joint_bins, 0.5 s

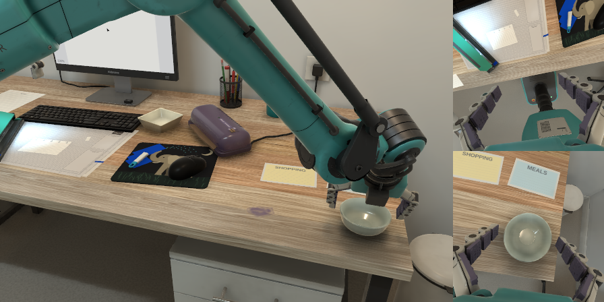R joints 57 68 137 25 74 -60, 515 -722 47, 49 0 -87, 0 -100 0, 116. L joints -14 20 126 0 90 14, 503 55 263, 0 0 -100, 0 -100 0, 116. Torso joints 182. Camera -147 -625 520, 84 25 -49, 28 -96 -1

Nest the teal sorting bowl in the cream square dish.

127 128 127 126 129 129 167 128 128 128 128 128 128 255 128
